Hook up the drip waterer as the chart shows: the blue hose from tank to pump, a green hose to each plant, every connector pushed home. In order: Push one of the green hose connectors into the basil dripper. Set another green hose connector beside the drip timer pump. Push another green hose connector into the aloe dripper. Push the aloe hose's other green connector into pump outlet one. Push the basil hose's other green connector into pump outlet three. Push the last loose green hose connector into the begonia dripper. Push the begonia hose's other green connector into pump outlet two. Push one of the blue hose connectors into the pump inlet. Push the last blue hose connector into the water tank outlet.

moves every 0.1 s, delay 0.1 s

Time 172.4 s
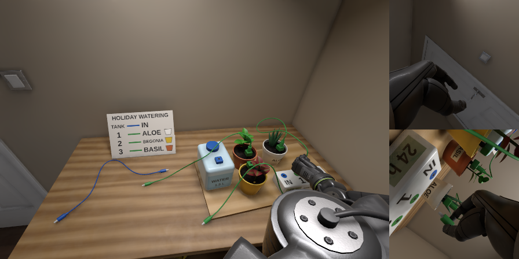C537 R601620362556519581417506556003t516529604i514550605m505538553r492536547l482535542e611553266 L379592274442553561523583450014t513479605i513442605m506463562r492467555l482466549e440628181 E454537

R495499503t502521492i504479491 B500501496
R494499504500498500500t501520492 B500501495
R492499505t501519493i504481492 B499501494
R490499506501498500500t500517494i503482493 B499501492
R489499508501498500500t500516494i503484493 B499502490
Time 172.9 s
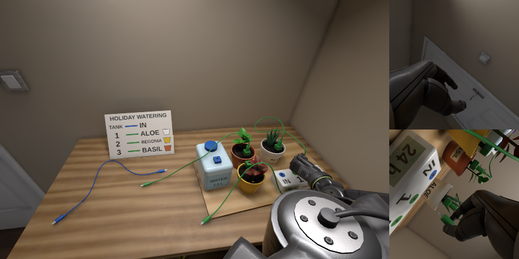C537 R599620363555519582416506555002t516529604i513550606m505538553r492536547l482535542e612553267 L379592274442553561523583450014t513479605i513442605m506463562r492467555l482466549e440628181 E454537

R487499509500497500500t500514495i503485494 B500502489
R485499511500497500500t500513496i502486495 B500502488
R483499512500496500500 B499502487
R482500513500496500500 B499502486
R481499513500496500500t501512496i502487496 B499503485
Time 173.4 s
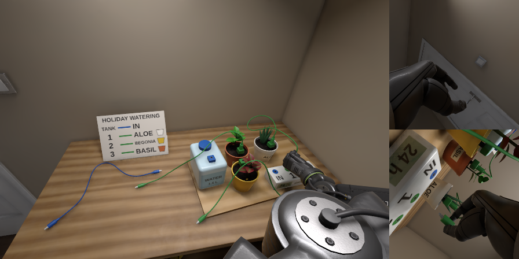C537 R594620367552518584414506551003t514529605i513550606m505538553r492536547l482535542e612555271 L379592274442553561523583450014t513479605i513442605m506463562r492467555l482466549e440628181 E454537

R479499514500495500500t501511496i502488496 B499503484
R477499515500495500500t501510496i502489496 B499503482
R475499515500495500500t500508497i501491497 B499503481
R474499516500495500500 B499503481
R473499516500495500500t501512496i502488495l500500501 B499503480
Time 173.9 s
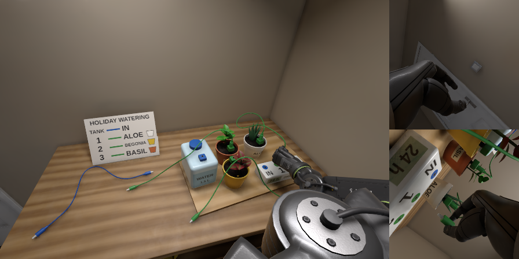C537 R585620374546519587411506546003t514528604i513550606m505538553r492536547l482535542e611556278 L379592274442553561523583450014t513479605i513442605m506463562r492467555l482466549e440628181 E454537

R471499517500494500500t502517494i503483493 B499504479
R470499517500494500500t502518494 B499504478
R468499517500494500500t503521492i504480492 B499504478
R467499516500494500500i504480491 B498504477
R466499516500493500500 B498504476
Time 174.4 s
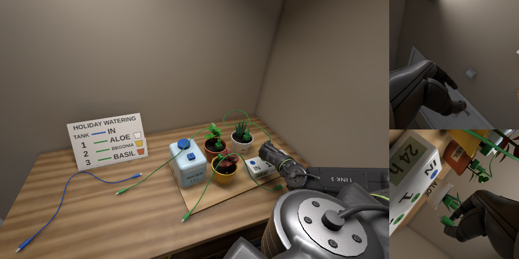C537 R574620381539519590408506539003t513529604i513549605m505538553r492536547l481535543e610558287 L379592274442553561523583450014t513479605i513442605m506463562r492467555l482466549e440628181 E454537

R466499516501493500500t502518493i503482492l500500499 B499504476
R465499516501493500500t502517494i503483493 B499504476
R463499516500493500500t502516494i503484494 B499504475
R463499515500493500500i503485494e489505526 B498504475
R462499514500493500500t502515495e488505526 B498504475
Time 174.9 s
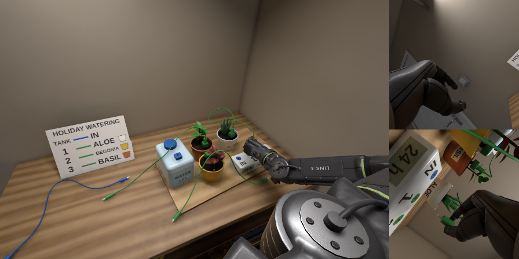C537 R560620388531518593405506530003t513529604i513549605m505538553r492536547l481535542e606559298 L379592274442553561523583450014t513479605i513442605m506463562r492467555l482466549e440628181 E454537

R462499513500493500500t502514495i502486494 B499505475
R462499512500493500500i501486495 B499505474
R461499512500493500500 B498504474
R461498511500493500500t502516494i502484494 B498504475
R462498511500493501500 B499504476
